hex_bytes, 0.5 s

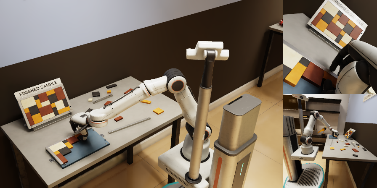R -338 1112 1382, -16 97 19, -64 -25 73, 14, tips 24 41 155, 25 91 156, 9 62 96, -14 59 85, -31 57 77. Base. Camera 1982, 1 52 86, 100 -2 0

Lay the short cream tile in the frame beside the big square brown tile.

72C8A36858467EF853DFD7FF7E37FF8048298018007F584F8028028358097EA836800800800
